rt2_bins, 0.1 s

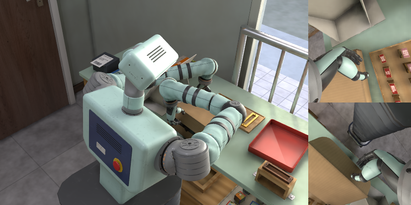R 388 109 126, 74 1 -67, -67 -2 -75, 29, tips 13 19 104, 18 60 105, 4 60 105. L 613 151 80, 28 -46 -84, 44 -72 54, 36, tips 12 -14 104, 17 -64 105, 4 -62 105. Base. Camera -442 -666 1139, 51 58 -63, 75 -66 0

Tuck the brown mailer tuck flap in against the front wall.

0 130 130 130 128 128 125 164 128 128 128 128 128 128 128 128 128 128 128 128 128 128 128 119 128 128 128 128 128 128 128 128 128 128 128 128
